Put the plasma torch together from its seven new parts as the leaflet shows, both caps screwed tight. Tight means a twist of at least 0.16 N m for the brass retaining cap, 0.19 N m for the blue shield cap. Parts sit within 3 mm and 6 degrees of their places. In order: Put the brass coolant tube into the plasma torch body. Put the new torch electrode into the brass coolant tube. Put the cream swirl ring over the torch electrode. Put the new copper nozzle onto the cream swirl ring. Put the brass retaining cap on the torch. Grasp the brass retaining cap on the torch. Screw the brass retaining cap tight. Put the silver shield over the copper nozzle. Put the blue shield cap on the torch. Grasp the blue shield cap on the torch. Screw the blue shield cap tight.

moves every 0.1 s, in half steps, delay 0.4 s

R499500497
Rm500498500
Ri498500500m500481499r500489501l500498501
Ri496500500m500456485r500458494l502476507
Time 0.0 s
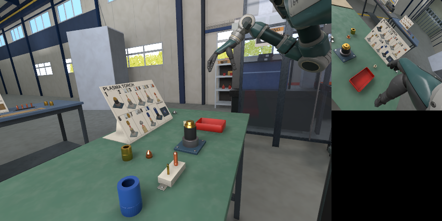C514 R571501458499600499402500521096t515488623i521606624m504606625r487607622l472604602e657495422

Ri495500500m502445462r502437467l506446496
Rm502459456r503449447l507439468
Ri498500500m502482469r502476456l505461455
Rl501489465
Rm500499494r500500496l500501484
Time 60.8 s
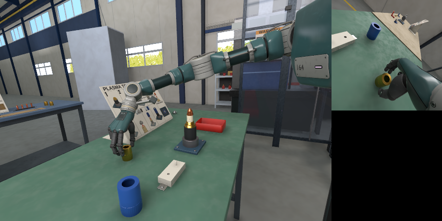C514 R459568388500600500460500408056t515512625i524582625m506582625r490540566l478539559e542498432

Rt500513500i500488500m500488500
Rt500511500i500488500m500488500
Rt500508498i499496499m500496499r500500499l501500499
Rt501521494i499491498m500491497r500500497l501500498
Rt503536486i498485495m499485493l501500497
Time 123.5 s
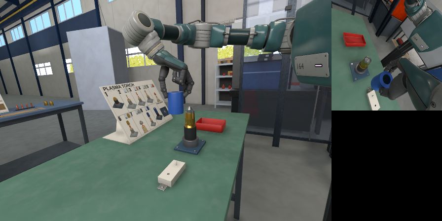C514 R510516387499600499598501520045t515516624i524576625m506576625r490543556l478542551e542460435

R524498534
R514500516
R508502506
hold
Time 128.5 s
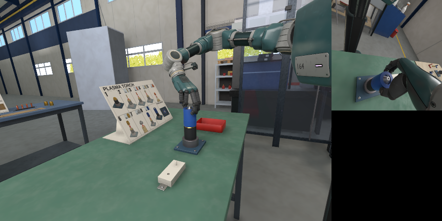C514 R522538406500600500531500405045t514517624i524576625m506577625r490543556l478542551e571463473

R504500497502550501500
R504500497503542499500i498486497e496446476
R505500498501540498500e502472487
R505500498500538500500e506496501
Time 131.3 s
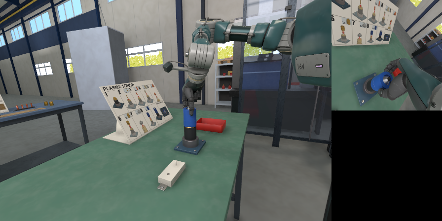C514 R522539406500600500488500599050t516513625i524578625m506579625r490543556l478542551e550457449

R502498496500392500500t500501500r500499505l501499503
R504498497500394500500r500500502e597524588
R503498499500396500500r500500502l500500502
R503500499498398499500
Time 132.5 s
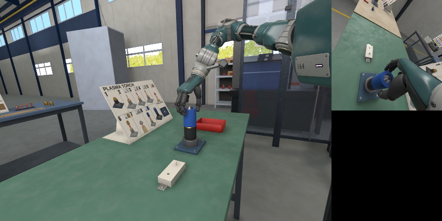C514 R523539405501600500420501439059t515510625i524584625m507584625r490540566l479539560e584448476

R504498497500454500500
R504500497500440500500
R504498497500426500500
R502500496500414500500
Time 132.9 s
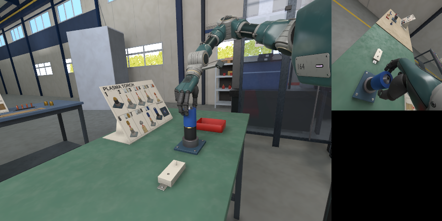C514 R522539406500600500440500420059t515510625i524584625m507584625r490540566l479539560e584451477

R501500498500402500500e439528470
R501500498500394500500
R501498498500392500500e423514449
R501500498501392498500
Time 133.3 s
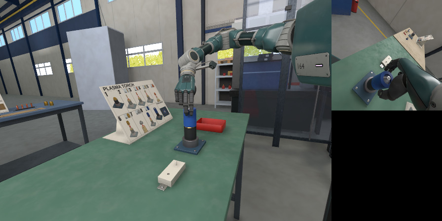C514 R523539406500600501479501402059t515510625i524584625m507584625r490540566l479539560e582464480

R501500498501392498500e428504438
R501502498502392501500
R501500498504392502500e444490437
R501500498504404502500
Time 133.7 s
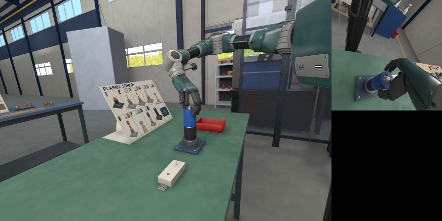C514 R522538406500600500560500420059t515510625i524584625m507584625r490540566l479539560e564469468

R500500500504422502500
R500500500502444501500t500505500i500495500m500494500
R500500500502466501500t500510500m500490500e486494480
R501500498502482501500i500495500m500495500
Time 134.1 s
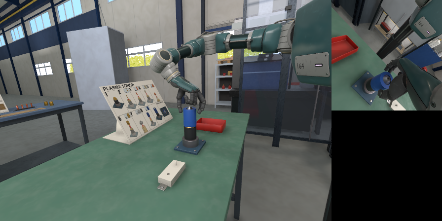C514 R522539406500600499598500478059t515510625i524584625m507584625r490540566l479539560e554469459

Rt500499500i500495500m500495500
Ri500495500m500499500
Rt500507499i500497500m500496499
Rt501525495i499492499m499490497r500500497l500500498
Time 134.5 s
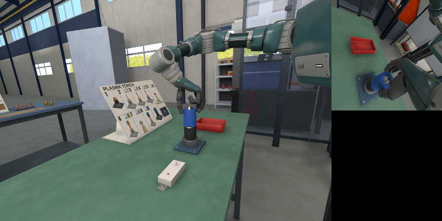C514 R522539406500600499597500523050t515514625i524579625m507578625r490540566l479539560e550468452

R499498497500504500500t503539489i498485497m499483495l501500497
R501498498500512500500t503542487i498482496m499481494r500500497
R504498497502526501500t503540487i498480495m500479493r500500497l501501497
R504498497502544501500t502536489i498482496m500480494r500500497
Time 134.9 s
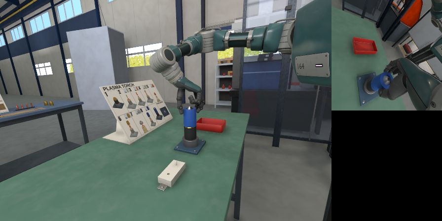C514 R522539406500600500597500525048t516514625i524576625m506577625r490540566l479539560e550468452

R504498497500566500500t502532491i498485497m500483495r500500497l500500498e520506528
R504500497500588500500t502527494i498488498m500486497r500500497l500500498
R504500497499602502500t501519497i498492499m500489498l500500498e547502554
R504498497499606502500t501512498i499495499m500492498r500501497l500501498
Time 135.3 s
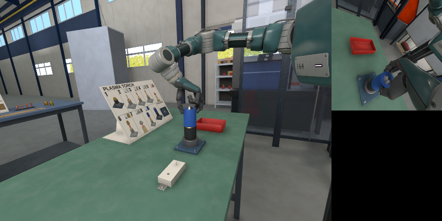C514 R522539406500600500599500515044t516517624i524575625m506576625r490540563l479539557e550468453

R502498496500608500500l500501498e566500561
R502500496500608500500m500492498l500501498
R502500496499608502500t501518497i499492499m500490498r499501499e579492557
R501498498499608502500t502526494i498488498m500486496l500501499
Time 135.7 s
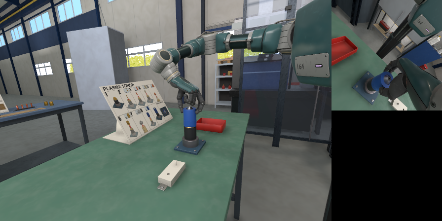C514 R522539406500600501585501447045t515516625i524576625m506577626r491540559l479540553e561469465

R501498498501600503500t502530493i498486498m500484496r499501499e569474536
R501500498501590503500i498486497r500502499
R498500499501582503500t502527493
R498500499501570503500t502525494i498487497m499485496e526454502
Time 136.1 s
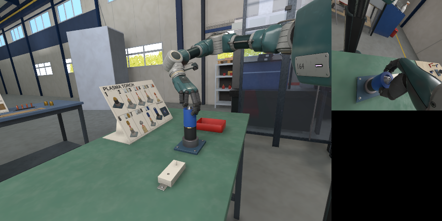C514 R523539406501600501521500402045t515516624i524576625m506577625r490541557l478541551e576467477

R500500500502558501500t502524495i498488498
R500500500502552501500t501522495m499486496e506462492
R500500500502550501500i498489498e508494502
R501500498502554501500t500521496m500487497e511532514
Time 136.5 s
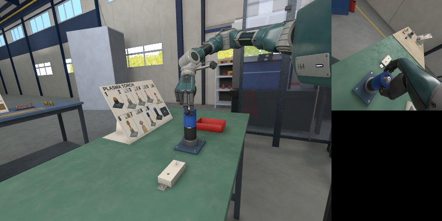C514 R523539405500600500457500410045t516517624i525576625m507577626r490543556l478542551e585459480

R500500500502562501500e510558520
R500498500502568501500e499566515
R500498500500576500500e481562502
R497498501499590502500
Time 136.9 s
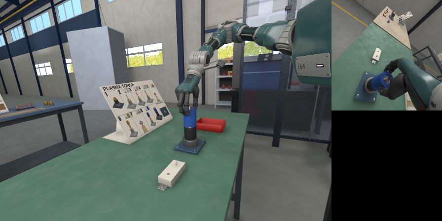C514 R522539405500600500429500429045t517517624i524576625m506577625r490543556l478542551e586455479

R498498499501600503500
R498498499502606501500
R500498500500608500500e402500432
R500498500500608500500e407494426
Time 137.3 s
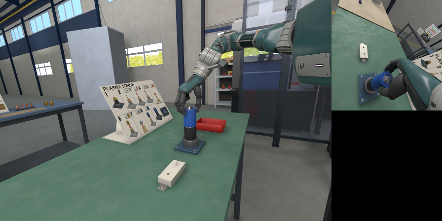C514 R522539405501600500404501471045t517517624i524576625m506577626r490543556l478542551e585468482

R502500501501608498500e419490425
R503500499502608496500e427464417
R503500499504600497500e442434418
R504500500503582499500t499522496i498491499m500489497e463440435
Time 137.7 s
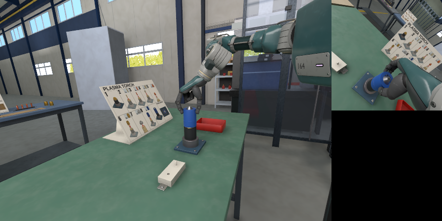C514 R522539405500600499416500554045t517516625i524575625m506576626r490543556l478542551e563471467

R505498498500560500500t499514498i499495499m500493498e482460460
R505500498500538500500t501502500i500499500m500499500e488478474
R505500498501518498500t501499500i500501500m500501500e494482484
R504500497501498498500t501499500i500501500m500501500
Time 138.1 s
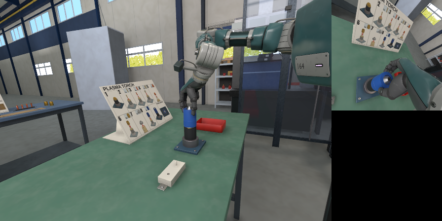C514 R521539406500600500468500595045t516515625i524575625m506576626r490543556l478542551e552464454

R502500496500480500500t500499500i500502500m500502500e504484500
R502500496500460500500t499498500i500502500m500503500
R502498496500440500500t499494500i500507500m500507500r500498502l500499502
R501498498500416500500t498496500r500497504l500499503
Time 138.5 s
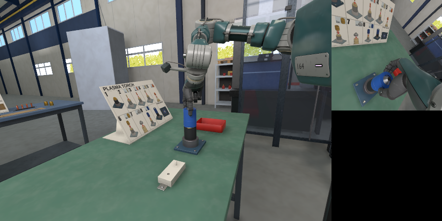C514 R522539406500600500500500600048t517514625i524576625m506577626r490543556l478542551e549457448

R501498498500400500500m500503500r500498507l501498506
R502498496500394500500t499500500l500499504
R502498496499392502500t500501500i499500500r500500503l500500503e577492575
R504498495499392502500r500500502l500500502e592522590
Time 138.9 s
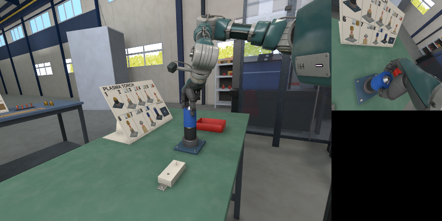C514 R522539406500600500472500596054t517511625i524579625m506581626r490543556l478542551e551454450

R504498497502392501500r500500502e600542591
R503500499502396501500r500500502
R501498498499402502500r500500502l501500501e578500545
R502498496497416501500
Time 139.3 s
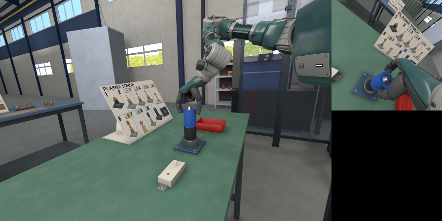C514 R522539406501600500409501541060t515509625i524584625m506584626r490541563l478540557e568454468

R500498496498432499500
R501500498498438499500l500499501
R501500498498444499500
R500498500499454502500e497474488
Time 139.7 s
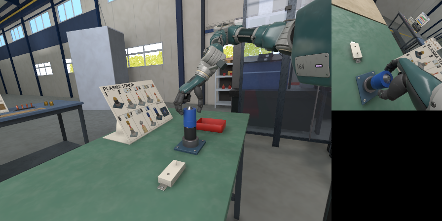C514 R523539406501600501403501475060t515509625i523584625m506584626r490541565l478540558e581456477

R498498499501458503500e503520508
R501498498500458500500e509560527
R504500497498458499500e510574529
R503500499500448500500
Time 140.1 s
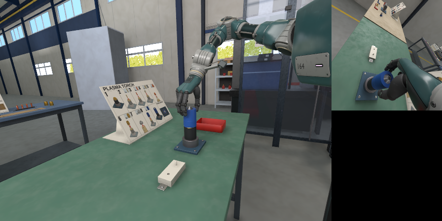C514 R523539405501600500425501434060t515509625i523584625m506584626r490540566l479539559e584448476

R504500497500432500500
R503498495500420500500
R502500496500408500500
R501500498500398500500e433524465
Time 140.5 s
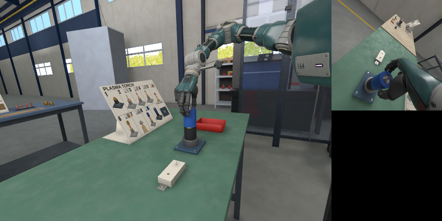C514 R522539406500600500449500414060t515509625i523584625m506584626r490540566l479539560e585457479

R501500498500394500500
R501498498500392500500e421508443
R501500498503392499500
R501500498503392499500e432500438
